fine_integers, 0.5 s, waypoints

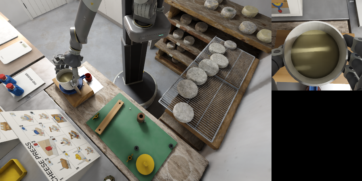R 251 -561 144, 26 -54 -80, -90 -44 0, 103, tips 0 -67 176, 30 55 178, 0 60 178, -30 55 178. Base. Camera 827 -331 856, -44 19 -88, 31 95 5
25119,-56094,14443,22857,-14279,7672,10306,0,-6666,17591,3034,5483,17776,0,5970,17806,-3034,5535,17821,0,0,0

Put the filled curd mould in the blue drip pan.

25077,-56001,12423,22851,-14281,7676,8850,0,-5366,17691,3034,4783,17776,0,5170,17806,-3034,4835,17821,2,0,-1
